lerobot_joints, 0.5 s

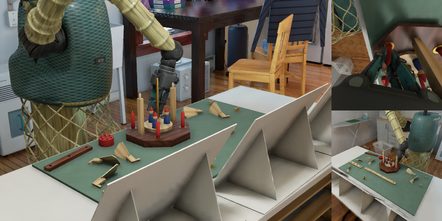R joints 132 12 38 117 -58 -63 0, 586 -75 82, -11 -32 -94, 94 -33 0, 13. Torso joints 572. Base. Camera 1743 -1377 702, -61 72 -34, 77 64 -2
{"j1.pos": 131.9, "j2.pos": 12.2, "j3.pos": 38.4, "j4.pos": 117.0, "j5.pos": -58.1, "j6.pos": -62.6, "j7.pos": -0.1, "grip.pos": 11, "t1.pos": 571.8, "forward.pos": 0.0, "left.pos": 0.0, "turn_left.pos": 0.0}

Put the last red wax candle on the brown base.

{"j1.pos": 131.7, "j2.pos": 12.2, "j3.pos": 38.3, "j4.pos": 117.0, "j5.pos": -58.2, "j6.pos": -62.4, "j7.pos": -0.1, "grip.pos": 21, "t1.pos": 571.7, "forward.pos": 0.0, "left.pos": 0.0, "turn_left.pos": 0.0}
